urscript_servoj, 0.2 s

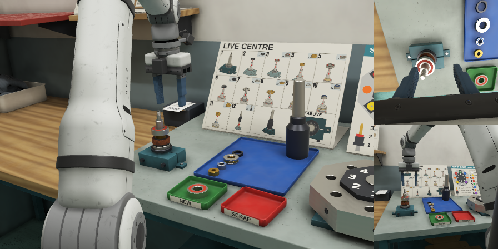R joints -29 23 88 0 68 26, 546 263 173, 1 0 -100, 5 -100 0, 59. Torso joints 425. Base. Camera -218 -379 446, 75 58 -32, 60 -80 -6
servoj([-0.4985, 0.4096, 1.5370, -0.0049, 1.1917, 0.4469])
rq_move(119)
set_torso([0.425])
set_base([0.000, 0.000, 0.0000])

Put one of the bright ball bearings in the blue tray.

servoj([-0.5541, 0.4129, 1.5919, -0.0006, 1.1360, 0.5006])
